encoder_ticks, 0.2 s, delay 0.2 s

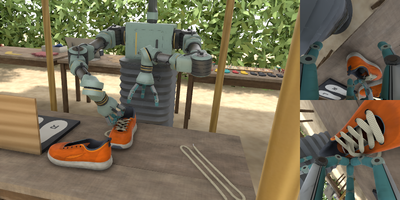R joints 77 14 -99 59 157 -112 141, 458 -58 73, -61 21 -77, 30 -83 -46, 4, tips 0 -11 133, 9 5 133, -8 5 133. L joints 78 19 -93 136 109 -112 49, 308 30 128, 7 -6 -100, 26 96 -4, 142, tips 0 82 146, 71 -41 147, -71 -41 146. Torso joints 392. Base. Camera 1478 313 535, -93 -19 -32, -22 97 5
2922,2209,924,2715,3834,772,3648,4,0,-11,133,9,5,133,-8,5,133,2939,2262,994,3596,3291,768,2600,142,0,82,146,71,-41,147,-71,-41,146,392,0,0,2048

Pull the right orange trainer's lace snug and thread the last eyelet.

2930,2212,923,2713,3844,761,3649,15,0,-16,132,13,8,133,-13,8,132,2940,2262,996,3595,3293,769,2593,142,0,82,146,71,-41,147,-72,-41,147,392,0,0,2048
